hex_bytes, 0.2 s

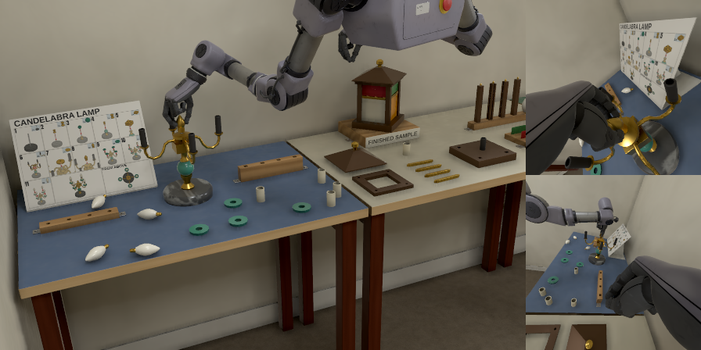R 268 455 1984, -5 94 -33, -100 -5 2, 0, tips 15 41 124, 21 51 125, 5 49 125, -12 41 60, -27 39 55. L -285 575 1773, 0 100 0, 95 0 31, 20, tips 15 -29 124, 22 -65 125, 5 -65 125, -11 -40 60, -27 -38 55. Base. Camera 831, -2 40 92, 100 5 0

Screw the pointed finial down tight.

800800800800800800FFF8008008008008008008008008008008008008008008008008068058147FFCE3F098008008008008008008008008008007F97F47FF7F97ED800800800
